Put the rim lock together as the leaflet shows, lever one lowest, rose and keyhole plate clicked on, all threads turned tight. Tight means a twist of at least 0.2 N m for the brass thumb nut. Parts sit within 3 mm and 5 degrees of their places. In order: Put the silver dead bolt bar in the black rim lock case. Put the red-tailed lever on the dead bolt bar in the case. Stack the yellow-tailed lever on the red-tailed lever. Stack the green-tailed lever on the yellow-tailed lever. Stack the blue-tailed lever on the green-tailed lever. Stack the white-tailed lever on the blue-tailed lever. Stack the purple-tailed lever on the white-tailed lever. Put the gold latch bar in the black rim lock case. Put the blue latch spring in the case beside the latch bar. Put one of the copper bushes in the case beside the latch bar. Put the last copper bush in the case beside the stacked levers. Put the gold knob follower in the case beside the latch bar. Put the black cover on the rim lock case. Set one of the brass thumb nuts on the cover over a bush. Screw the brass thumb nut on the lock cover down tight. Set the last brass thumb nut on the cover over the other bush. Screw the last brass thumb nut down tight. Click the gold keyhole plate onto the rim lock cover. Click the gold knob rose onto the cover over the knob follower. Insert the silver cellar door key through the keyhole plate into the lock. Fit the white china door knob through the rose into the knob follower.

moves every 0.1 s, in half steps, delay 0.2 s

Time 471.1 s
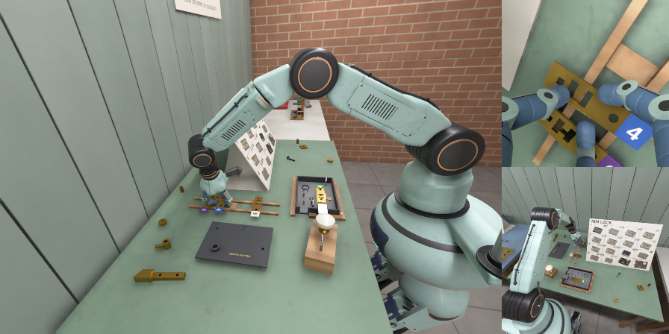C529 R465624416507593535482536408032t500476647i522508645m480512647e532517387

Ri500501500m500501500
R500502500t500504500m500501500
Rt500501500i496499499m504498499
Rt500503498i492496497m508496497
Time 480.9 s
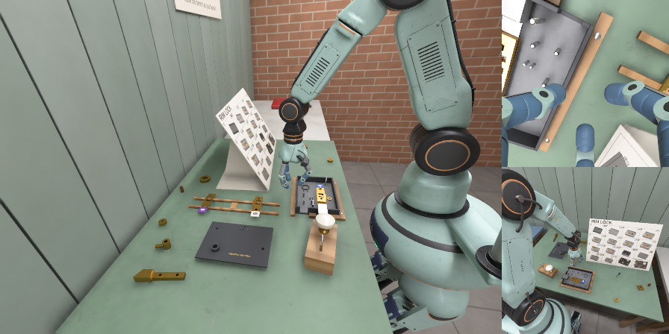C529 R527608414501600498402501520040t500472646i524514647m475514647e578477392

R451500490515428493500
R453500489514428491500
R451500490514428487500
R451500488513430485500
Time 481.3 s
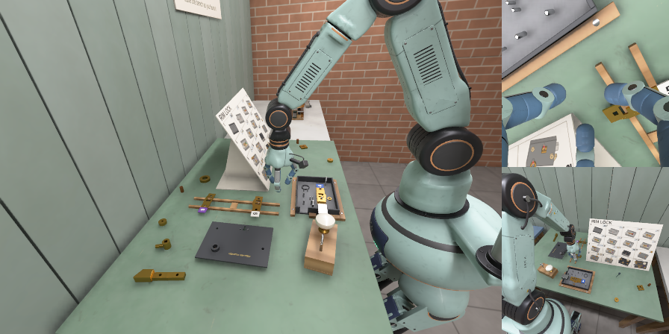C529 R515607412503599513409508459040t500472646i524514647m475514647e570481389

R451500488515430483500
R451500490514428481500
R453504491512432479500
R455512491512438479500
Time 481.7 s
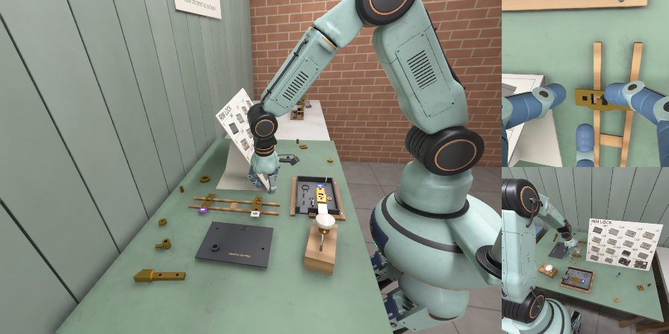C529 R505607410506596526444525421040t500472646i524514647m475514647e562485386

R466530493509454484500
R478546494506470491500
R491546498503484495500
R498534498
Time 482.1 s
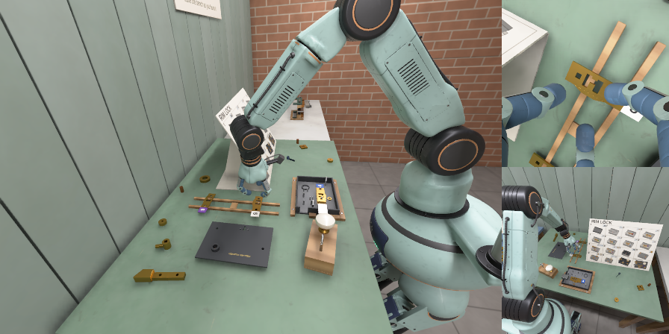C529 R497613408507593535480536409040t500472646i524514647m475514647e553492384

R500518500
R500506500
hold
hold
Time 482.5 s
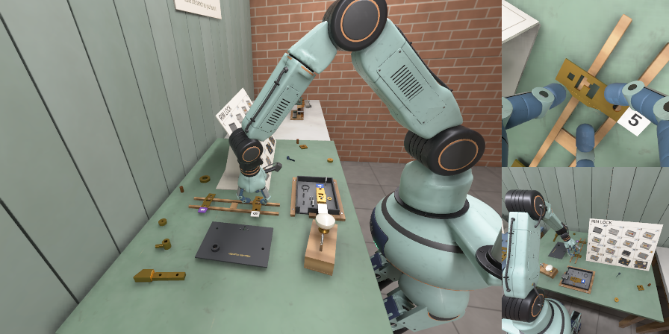C529 R497618408507593535482536408040t500472646i524514647m475514647e550495384

R504508501
R506518501500498500500
R504524501
R502524502t500505500i496498500m505498500
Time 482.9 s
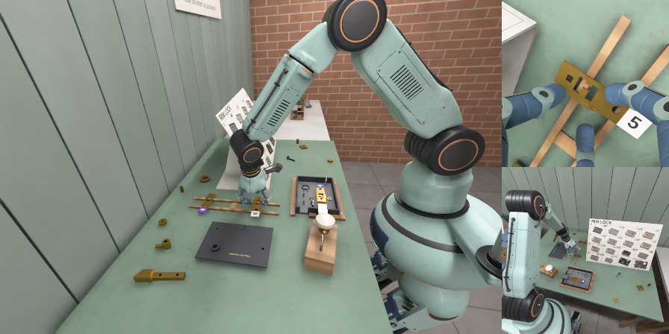C529 R497619408507593535482536408040t500472646i524514647m475514647e550495384

R502522502t500509500
R500518500t500504500i495497500m505497500
R500512500t500504500i495497500m500499500
Rt500501499i496498498m504498498
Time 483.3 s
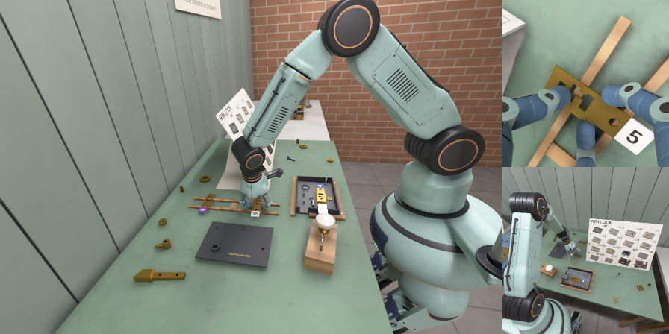C529 R498624409507593535483536408031t500479646i522512647m479512647e547498384

Rt500504498i492497496m508496496
R500502500t500505497i490496495m511495495
hold
hold
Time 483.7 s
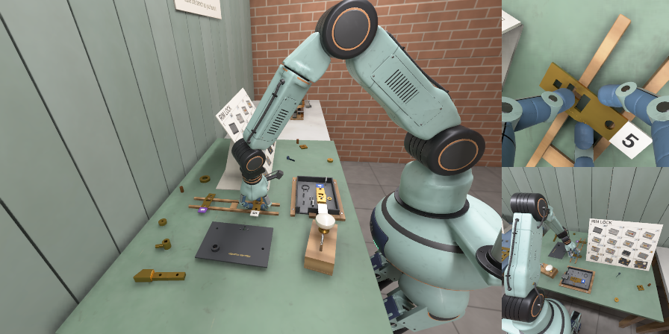C529 R498625409507593535483536408026t500482644i520509646m479509646e546498384

R500500500t500501500
Rm510498497
hold
Ri491498497
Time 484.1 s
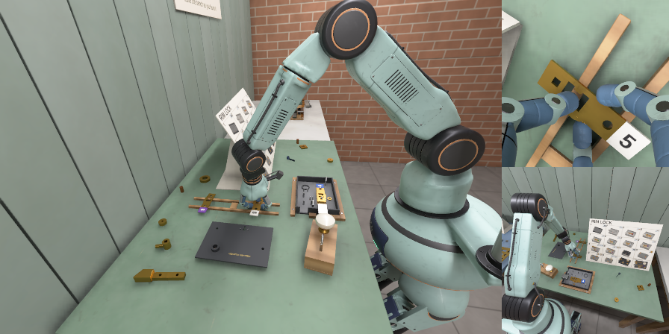C529 R498625409507593535483536408023t500485643i520508646m479508645e546498384

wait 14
R500492500
R500480500
R500474500
R500476500
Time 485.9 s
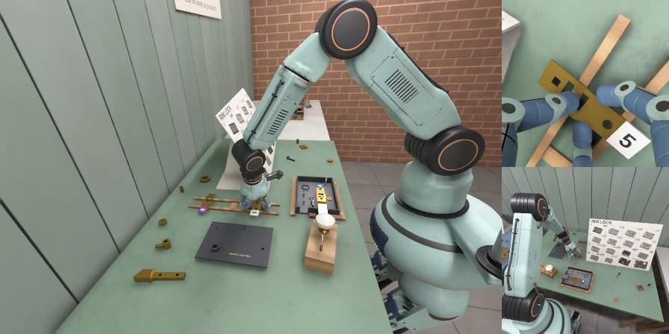C529 R498625409507593535483536408023t500485643i520508646m480508646e547498384

R500484500
hold
hold
hold
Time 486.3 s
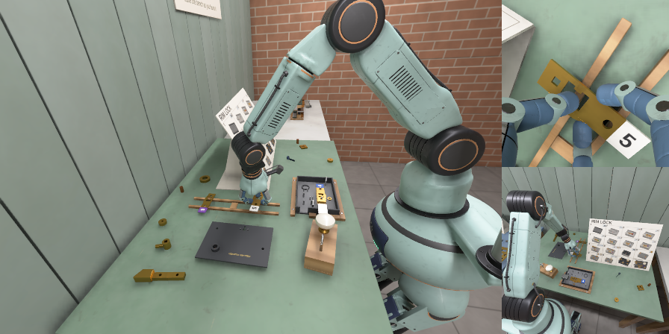C529 R498620409507593535483536408023t500485643i520508646m480508646e549495384

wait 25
R500498500
R500486500
R502472500498504502500
R511460502497516507500
R522456506494530511500
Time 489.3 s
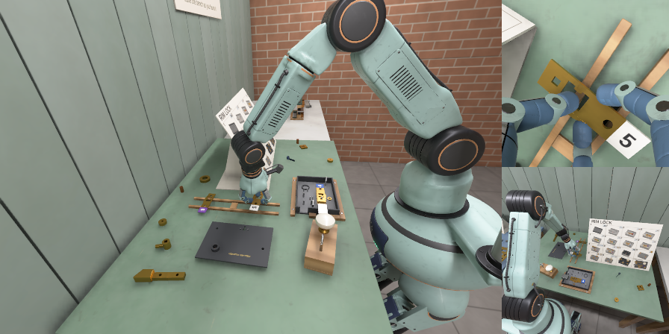C529 R498618409507593535482536408023t500485643i520508646m480508646e551493384

R534470507491546518500
R543484510490560520500
R545492509488566519500
R547496509486568519500
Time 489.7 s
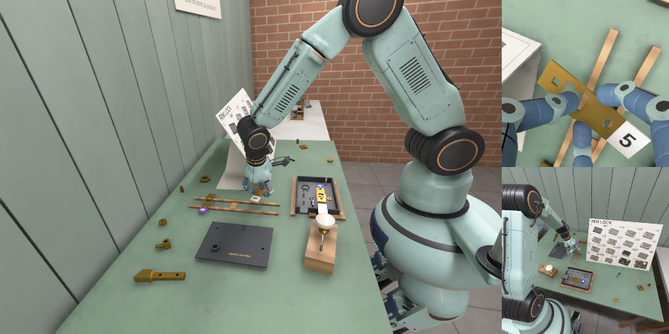C529 R502611409505595530460530413023t500485643i520508646m480508646e558488385

R549496510487570517500
R547496511487568515500
R547496509486568511500
R547496509486568509500
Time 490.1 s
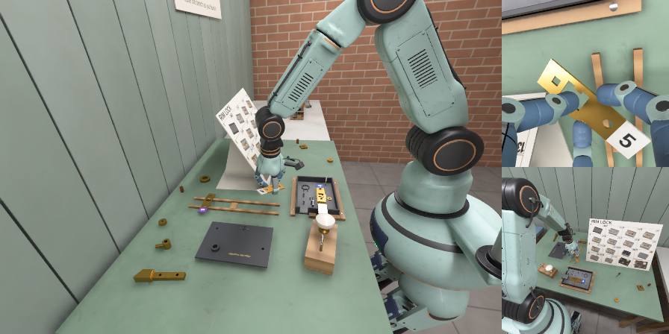C529 R512610411503598519419514443023t500485643i520508646m480508646e566483388

R547496509486570509500
R545496511485568507500
R547496511484568503500
R547496511484570501500
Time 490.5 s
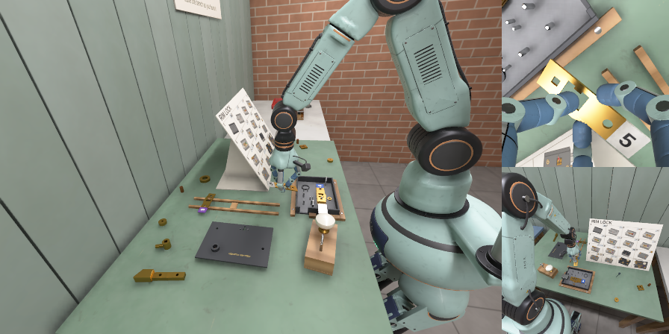C529 R523609413501600507400502491023t500485643i520508646m480508646e573479390

R547496509484570499500
R547496509483568497500
R547496509483568495500
R547496511484568493500
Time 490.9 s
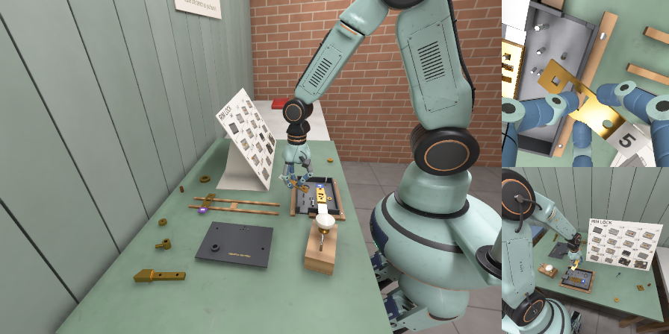C529 R533609414499600494409502542023t500485643i520508646m480508646e579477392

R547496511484568491500
R547498511482568489500
R547498509481568488500
R545500509483566485500
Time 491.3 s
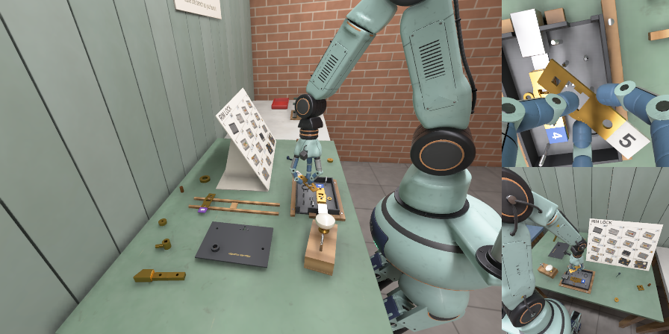C529 R543608416498598483442513581023t500485643i520508646m480508646e583476394

R543506510482562483500
R540518508485554485500
R527534505489536488500
R515548503494522493500
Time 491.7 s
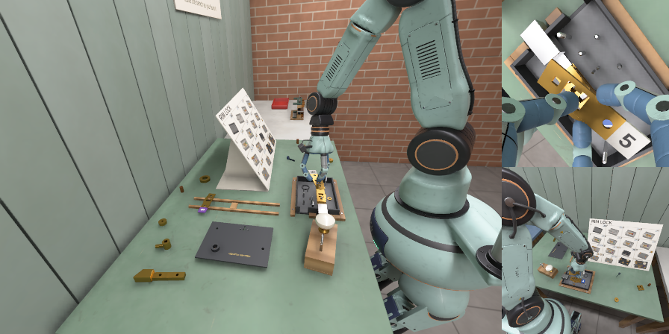C529 R553608418496595471490529595023t500485643i520508646m480508646e585476398

R504544501
R502532500500502498500
R502516500
hold
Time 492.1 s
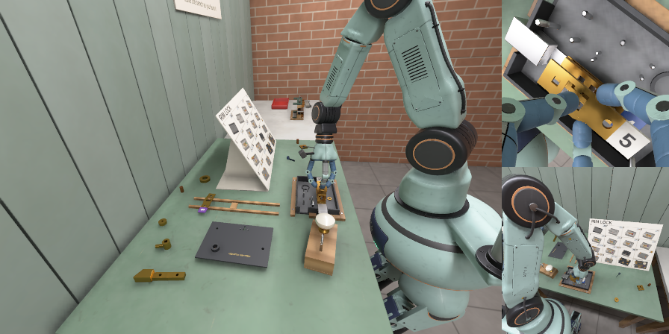C529 R557617418495594466510534593023t500485643i520508646m480508646e579481408

hold
hold
hold
hold
hold
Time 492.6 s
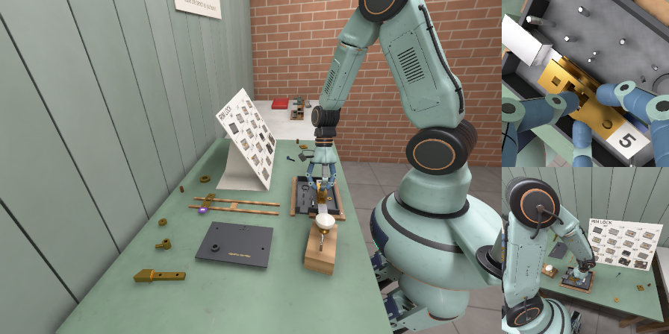C529 R557619418495594466510534593023t500485643i520508646m480508646e579481408

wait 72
R500506500
R500512500498500502500
R500512500
R500510500
R500510500
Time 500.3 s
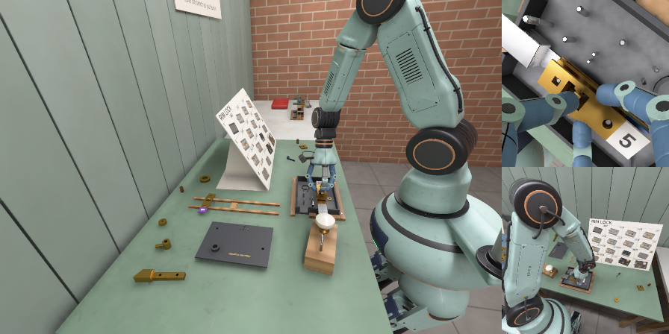C529 R557620418495594465510535593023t500485643i520508646m480508646e578482409

R502510500
hold
hold
hold
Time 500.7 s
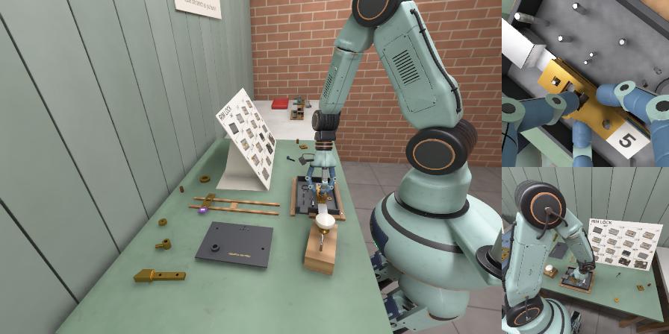C529 R557622418494594465510535593023t500485643i520508646m480508646e576483411

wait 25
Rt500497501i493500498m506500498
Rt500492503i499503500m501503500
Rt500489503i502505501m497505501
Ri503505501m497505501
Ri502504501m498504501
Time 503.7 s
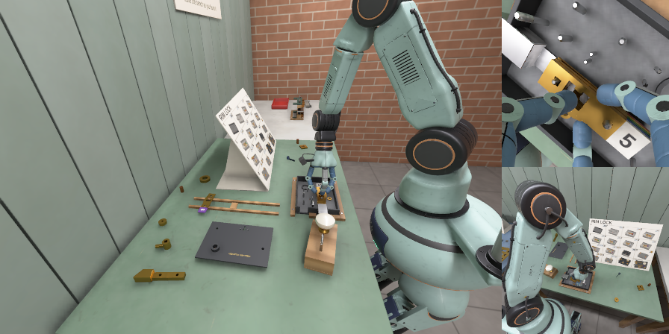C529 R557622418494594465510535593026t500482645i521509646m479509646e576483411

Rm499502500
Ri501500500
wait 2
R498484500m500499500
R498466500500498500500
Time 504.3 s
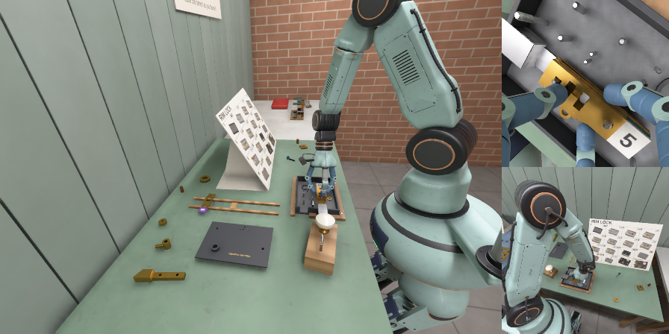C529 R557622418494594465510535593038t500473647i524513647m477514646e576483411

R496448499502496500500
R487438498503490504500t500498500i501501500m499501500
R469446498506474507500
R451464498513458512500
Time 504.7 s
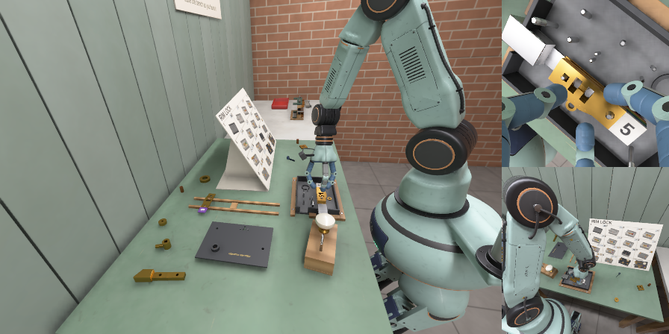C529 R557616418495594466508534594038t500473647i524513647m477513646e581480406

R432484498517444515500
R420496498517434515500
R416500497517430515500
R413500495519428514500
